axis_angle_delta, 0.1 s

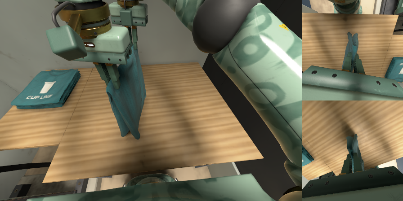R 589 28 344, 1 2 -100, -22 -97 -2, 7. L 372 75 344, 1 1 -100, 21 98 1, 8. Base. Head -5 52. Camera 166 -6 524, 61 -5 -79, -9 -100 0

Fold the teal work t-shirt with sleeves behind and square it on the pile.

right position: -0.5 -1.5 1.2; rotation: 0.27 -0.09 -0.96 7.3; gripper: 0.7
left position: 0.4 0.6 1.2; rotation: 0.27 -0.09 -0.96 7.3; gripper: 0.6
base: 0.0 0.0 0.0
head: 0.1 0.0
